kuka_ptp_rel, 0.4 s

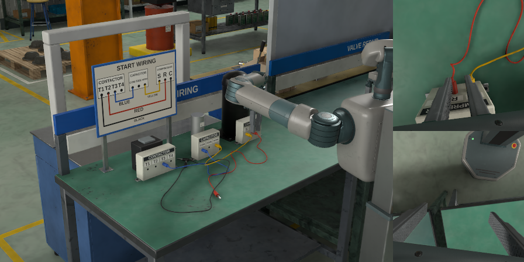R joints 98 59 -58 142 -56 109 -90, 343 -281 255, 0 0 -100, 0 100 0, 128. L joints 97 21 -103 73 99 -82 65, 724 127 78, 1 1 -100, -25 97 0, 27. Torso joints 680. Base. Camera -1347 1407 1066, 84 -39 -38, -42 -91 0

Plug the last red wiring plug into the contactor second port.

R: PTP_REL {A1 -0.02, A2 0.09, A3 0.04, A4 -0.18, A5 0.00, A6 0.10, A7 -0.23}
L: PTP_REL {A1 2.45, A2 13.18, A3 -0.48, A4 19.18, A5 -1.81, A6 -0.01, A7 -19.86}
L: GRIP(41.7)
SET_torso({t1 -0.9})
